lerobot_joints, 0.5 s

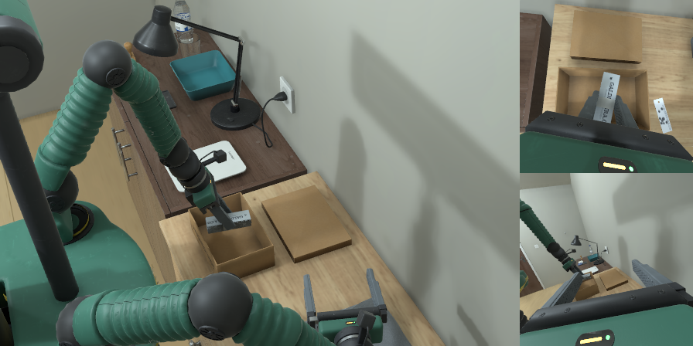R joints 45 52 14 94 66 89 37, 525 -222 1144, 30 95 -7, 95 -30 -1, 110. L joints -6 27 -16 140 120 16 44, 438 219 956, 38 -7 -92, -19 -98 0, 34. Torso joints 727. Camera 115 -1024 2193, 24 72 -65, 93 -37 -7
{"right_j1.pos": 45.4, "right_j2.pos": 51.8, "right_j3.pos": 13.8, "right_j4.pos": 93.7, "right_j5.pos": 65.8, "right_j6.pos": 89.4, "right_j7.pos": 36.9, "right_grip.pos": 100, "left_j1.pos": -6.1, "left_j2.pos": 27.2, "left_j3.pos": -15.6, "left_j4.pos": 139.5, "left_j5.pos": 120.3, "left_j6.pos": 16.1, "left_j7.pos": 44.1, "left_grip.pos": 31, "t1.pos": 726.5}

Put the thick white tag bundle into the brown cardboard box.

{"right_j1.pos": 45.4, "right_j2.pos": 51.8, "right_j3.pos": 13.8, "right_j4.pos": 93.7, "right_j5.pos": 65.8, "right_j6.pos": 89.4, "right_j7.pos": 36.8, "right_grip.pos": 100, "left_j1.pos": -12.8, "left_j2.pos": 43.6, "left_j3.pos": -22.1, "left_j4.pos": 136.3, "left_j5.pos": 136.4, "left_j6.pos": 28.6, "left_j7.pos": 32.7, "left_grip.pos": 0, "t1.pos": 726.5}
